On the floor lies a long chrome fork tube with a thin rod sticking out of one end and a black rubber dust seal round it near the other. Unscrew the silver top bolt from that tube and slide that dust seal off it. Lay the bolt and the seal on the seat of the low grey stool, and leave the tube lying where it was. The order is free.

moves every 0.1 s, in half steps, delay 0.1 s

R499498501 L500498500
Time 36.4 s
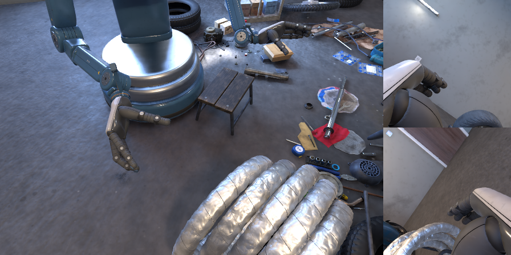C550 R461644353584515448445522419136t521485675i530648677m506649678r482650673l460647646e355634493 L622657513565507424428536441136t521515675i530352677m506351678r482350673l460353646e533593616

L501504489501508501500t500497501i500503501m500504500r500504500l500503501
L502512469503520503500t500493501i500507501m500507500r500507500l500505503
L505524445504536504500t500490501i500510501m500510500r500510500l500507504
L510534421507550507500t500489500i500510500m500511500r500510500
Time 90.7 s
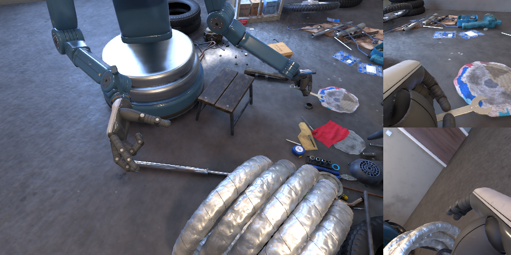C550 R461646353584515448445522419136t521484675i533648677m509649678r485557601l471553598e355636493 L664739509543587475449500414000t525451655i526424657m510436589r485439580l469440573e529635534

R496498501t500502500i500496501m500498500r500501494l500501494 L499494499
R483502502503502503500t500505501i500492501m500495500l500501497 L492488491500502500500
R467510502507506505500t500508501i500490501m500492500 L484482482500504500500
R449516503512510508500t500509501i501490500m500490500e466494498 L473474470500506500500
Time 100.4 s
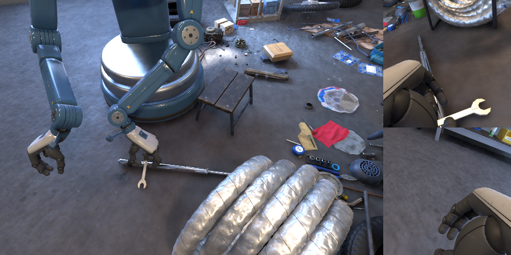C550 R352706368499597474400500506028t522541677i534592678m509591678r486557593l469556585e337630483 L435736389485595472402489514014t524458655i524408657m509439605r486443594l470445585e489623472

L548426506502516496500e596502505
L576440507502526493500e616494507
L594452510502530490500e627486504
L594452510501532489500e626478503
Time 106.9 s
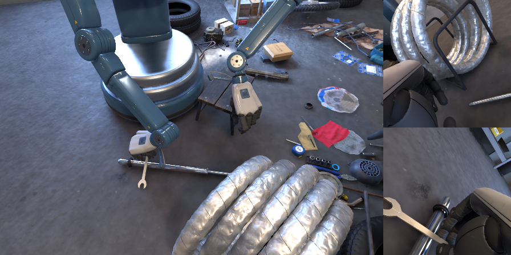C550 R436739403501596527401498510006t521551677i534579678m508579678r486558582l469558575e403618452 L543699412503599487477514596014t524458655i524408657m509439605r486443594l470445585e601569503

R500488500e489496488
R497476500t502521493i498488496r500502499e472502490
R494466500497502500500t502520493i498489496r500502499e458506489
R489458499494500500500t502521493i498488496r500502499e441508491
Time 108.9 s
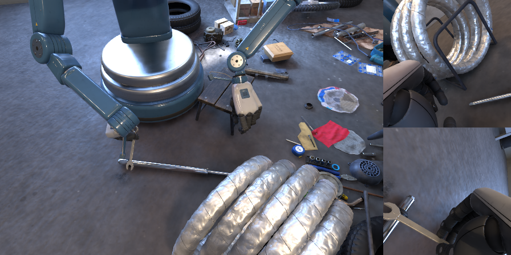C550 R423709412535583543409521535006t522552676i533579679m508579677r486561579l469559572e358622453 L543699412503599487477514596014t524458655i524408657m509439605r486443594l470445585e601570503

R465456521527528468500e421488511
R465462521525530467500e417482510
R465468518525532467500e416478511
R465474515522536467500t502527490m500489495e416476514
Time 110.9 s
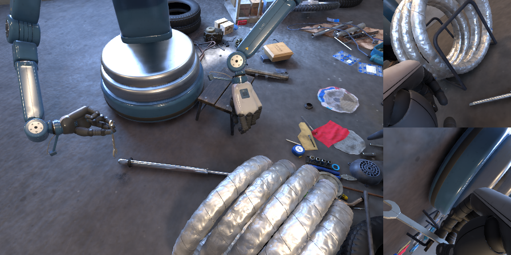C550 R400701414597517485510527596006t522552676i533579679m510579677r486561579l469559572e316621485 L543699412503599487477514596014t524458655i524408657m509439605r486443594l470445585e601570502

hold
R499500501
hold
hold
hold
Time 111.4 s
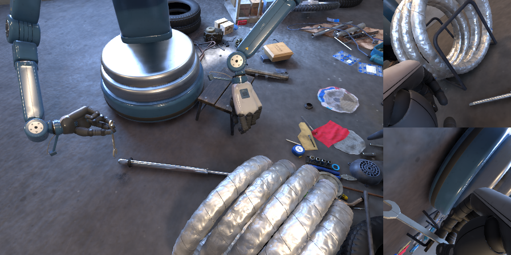C550 R400701415597517485510527596006t522552676i533579679m510579677r486561579l469559572e316621486 L543699412503599487477514596014t524458655i524408657m509439605r486443594l470445585e601570502

Lt500501502i500499503m500500502
Lt500510511i498487513m499500514r500500504l500500501
Lt499527521i498467521m498480549r499499534l502503520
Lt501544520i502454516m497448566r496463571l499487554
Lt498545509i504465506m498420553r493428572l492444566
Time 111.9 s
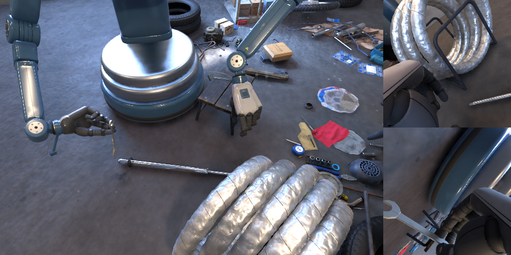C550 R400701415597517485510527596006t522552676i533579679m510579677r486561579l469559572e316621486 L543699412503599487477514596049t524477672i522382677m507432641r486445616l472448598e601570503

Lt498529499i504483499m499432522r498413539l488410538
Lt497513497i505492498l489425505
Lm500487499r502476498l498466492
Lr500492499l501489495
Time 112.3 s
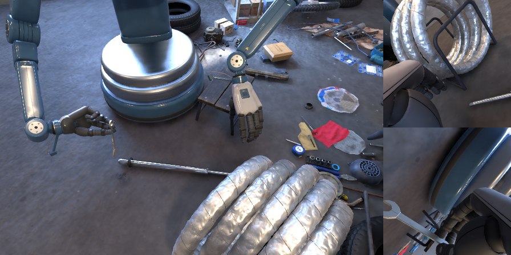C550 R400701415597517485510527596006t522552676i533579679m510579677r486561579l469559572e316621486 L543699412503599487477514596136t522515675i528356678m505353678r482355673l459360649e601570503

Lt500495501i501499500m500502500r500500499l502518507
L486500496501502499500t500496501i500503500m500505500r500503499l501515506
L469502493501504499500t500495501m500505500r500504500l500498499
L447506489501506499500t500494500i500504500m500505500r500506500l500489496
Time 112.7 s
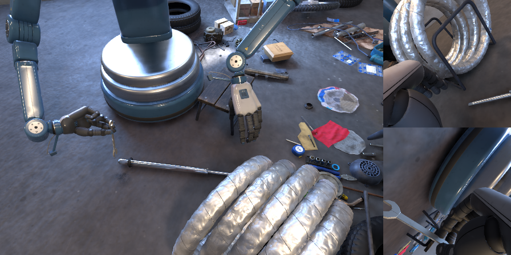C550 R400701415597517485510527596006t522552676i533579679m510579677r486561579l469559572e316621486 L541699412503599487477513597134t521511676i530357678m505355678r482355672l461371653e601570502

L430508485503508500500t500494500i500504500m500505500r500506500l500494498e472528460
L419510481503508500500t500495500i500505500m500505500r500505500l500499500e469530453
L420510480503508500500t500495500i500504500m500505500r500505500l500502501e466530453
L420510483503508500500t500494500i500504500m500505500r500506500l500502501e464530454
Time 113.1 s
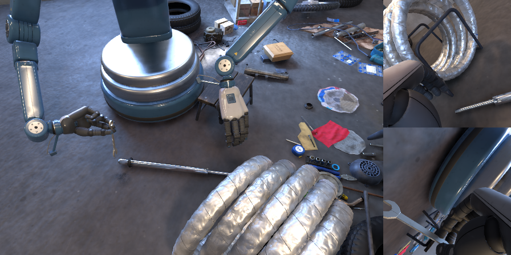C550 R400701415597517485510527596006t522552676i533579679m510579677r486561579l469559572e316621486 L526702408503599489483512598121t521504677i530363678m506361678r482361673l460360650e596575495

L420510483503508500500t500495500i500504500m500505500r500505500l500504502e463530455
L419510481503508500500t500495500i500504500m500505500r500505500l500504502e459530454
L422510481503508500500t500495500i500504500m500505500r500505500l500504502e457530455
L422510481503508500500t500495500i500504500m500505500r500505500l500504502e456528456
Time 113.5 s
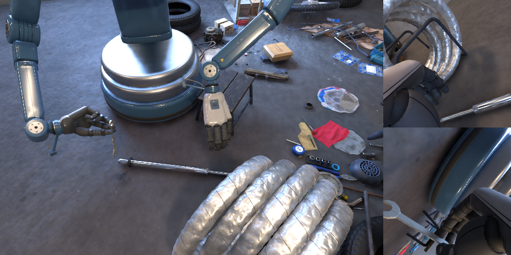C550 R400701415597517485510527596006t522552676i533579679m510579677r486561579l469559572e316621486 L509704404502600491488509599109t522497677i530368678m506368678r482368672l460365652e588582485

L420510483503508500500t500495500i500504500m500505500r500505500l500504502e454528458
L420510480501508501500t500495500i500504500m500505500r500505500l500504502e451526458
L423514483501510501500t500495500i500504500m500505500r500505500l501504501e450526462
L424518484503510500500t500495500i500504500m500505500r500505500l501505501e448528463
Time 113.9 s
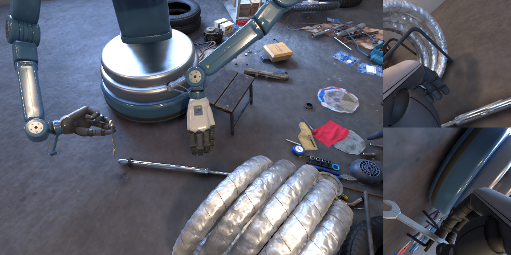C550 R400701415597517485510527596006t522552676i533579679m510579677r486561579l469559572e316621486 L493707400501600493494507600097t522491677i530373678m506374678r482374672l460371654e578587476

Rt503527490i498485494m498489495 L426522486503508500500t500496500i500504500m500505500r500505500l500506501e445528463
L426526486501508501500t500496500i500504500m500505500r500505500l500506500e442530466
L427528487500508500500t500496500i500504500m500505500r500505500l500505500e441528470
L430532490501508499500t500496500i500504500m500505500r500505500l500504500e438530472
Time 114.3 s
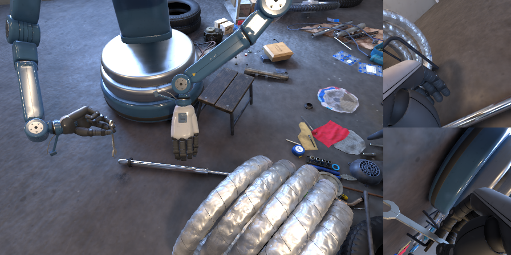C550 R400701414597517485510527596006t522552676i535579678m508579678r486561579l469559572e316621486 L477713397501600496501504600086t522486677i529378678m506380678r483381672l461379655e567593468

L433536491503508500500t500496500i500505500m500505500r500505500l500505500e438530475
L433540491501508501500t500496500i500505500m500505500r500505500l500505500e437530478
L433542491501508501500t500496500i500505500m500505500r500505500l500504500e435530481
L434542492501508501500t500496500i500505500m500505500r500505500l500505500e432530483
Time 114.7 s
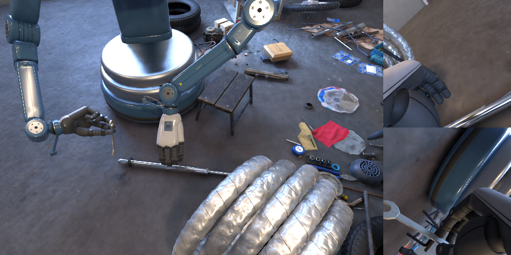C550 R400702414597517485510527596006t522552676i535579678m508579678r486561579l469559572e316621486 L462722395501600498507502600075t522481677i529384678m506386678r483387672l461385655e554599463

L435544491501508501500t500496500i500505500m500505500r500505500e431528486
L441540494500506500500t500496500i500505500m500505500r500505500l500504500e434526489
L449534494500506500500t500496500i500505500m500505500r500505500l500505500
L462524496t500496500i500505500m500505500r500505500
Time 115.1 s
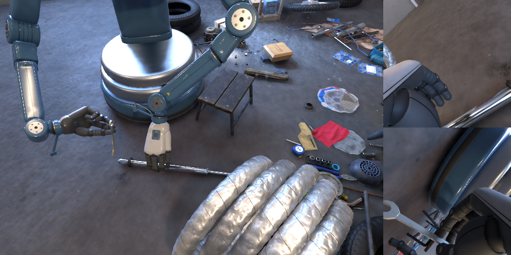C550 R400702414597517485510527596006t522552676i535579678m508579678r486561579l469559572e316621486 L449731393501600500512500599064t522476677i529390678m506393678r483393672l461390655e539605459

L473516497499504501500t500496500i500505500m500505500r500505500l500505500
L486508499t500496500i500505500m500505500r500505500l500505500
L494502500t500496500i500505500m500505500r500505500l500505500
Lt500496500i500505500m500505500r500505500l500505500
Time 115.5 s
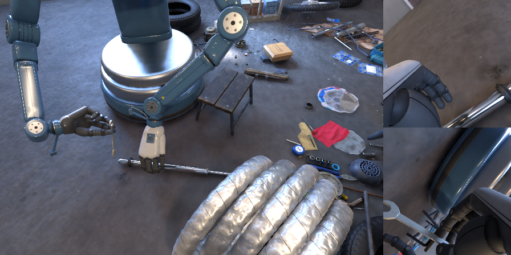C550 R400701415597517485510527596006t522552676i535579678m508579678r486561579l469559572e316621486 L444735393501600500515500599053t522472677i529396678m506399678r483400672l461397655e532607458

Lt499496500i500506500m500505500r500505500l500505500
Lt499496500i500506500m500505500r500505500l500505500
Lt500495500i500506500m500505500r500504500l500505500
L500498500t500495500i500506500m500505500r500504500l500505500
